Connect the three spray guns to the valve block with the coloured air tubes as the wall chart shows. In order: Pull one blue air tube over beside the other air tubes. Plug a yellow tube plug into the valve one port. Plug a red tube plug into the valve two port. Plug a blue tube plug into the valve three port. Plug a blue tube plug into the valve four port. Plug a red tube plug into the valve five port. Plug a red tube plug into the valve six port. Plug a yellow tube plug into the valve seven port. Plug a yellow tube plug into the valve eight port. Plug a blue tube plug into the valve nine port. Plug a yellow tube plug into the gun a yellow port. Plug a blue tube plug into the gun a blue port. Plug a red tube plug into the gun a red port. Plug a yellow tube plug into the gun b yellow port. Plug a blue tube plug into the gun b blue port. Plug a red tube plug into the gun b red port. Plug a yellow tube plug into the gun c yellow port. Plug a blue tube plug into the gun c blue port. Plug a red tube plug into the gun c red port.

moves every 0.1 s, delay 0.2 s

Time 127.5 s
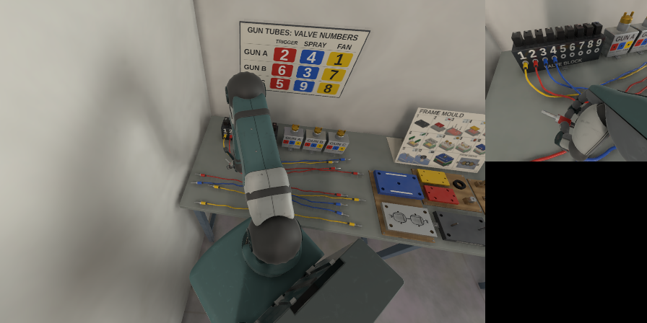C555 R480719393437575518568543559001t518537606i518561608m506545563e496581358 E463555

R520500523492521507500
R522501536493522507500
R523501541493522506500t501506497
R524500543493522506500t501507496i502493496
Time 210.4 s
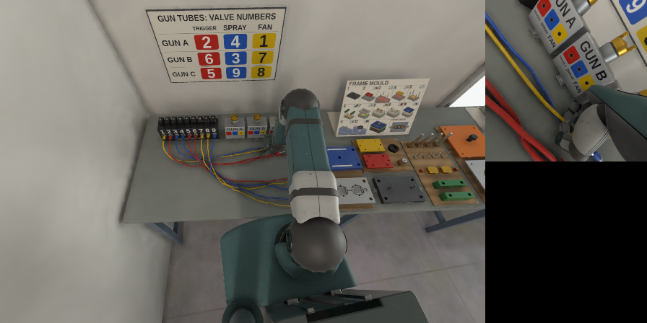C559 R532738414521598506474500597000t518537605i520553608m506543570e532603354 E490559

Rm500500497
Rm500500497
R500497499m500500497
R500490499
R501486495500503502500t501506497i501493496m500501498
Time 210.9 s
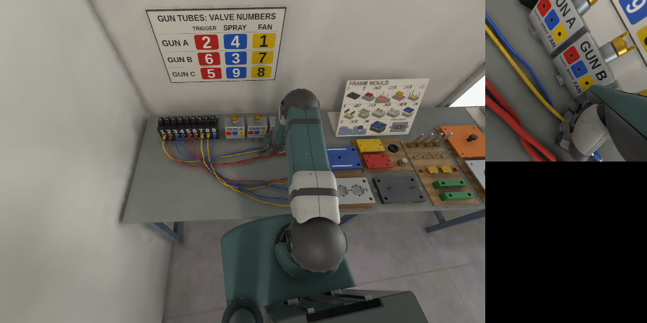C559 R532738414521598506474500597000t518537605i520553608m506543566e532603354 E490559

R502489486500508506500t500504498i500495497
R502494479499512509500t500503499i500496498m500501499
R502497477499514510500
R503499477500514510500
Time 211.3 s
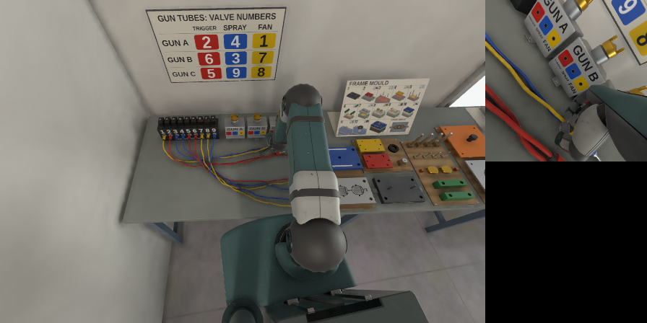C559 R532733410516599504481499598000t518537605i519553608m506544563e533597353 E490559

R503500476500514510500
R502501476499514510500
R502501476499514510500
R502502477500513509500m500500501
